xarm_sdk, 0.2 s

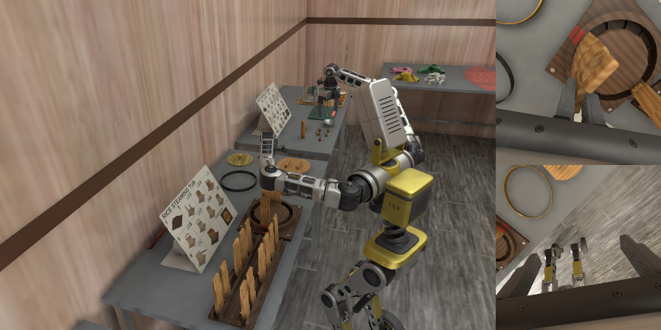R 516 -232 402, 0 0 -100, 0 -100 0, 110. L 529 177 176, 0 1 -100, -83 56 0, 10. Base. Camera -597 1200 1117, 68 -54 -50, -64 -77 -4
right.set_servo_cartesian([516.1, -232.0, 402.0, -180.0, 0.0, 0.0])
right.set_gripper_position(850)
left.set_servo_cartesian([529.2, 176.6, 176.1, 179.9, 0.3, -124.1])
left.set_gripper_position(78)
base.move(0.0, 0.0, 0.0)

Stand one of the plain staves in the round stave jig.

left.set_servo_cartesian([529.2, 176.6, 171.1, 179.9, 0.3, -124.1])
left.set_gripper_position(1)
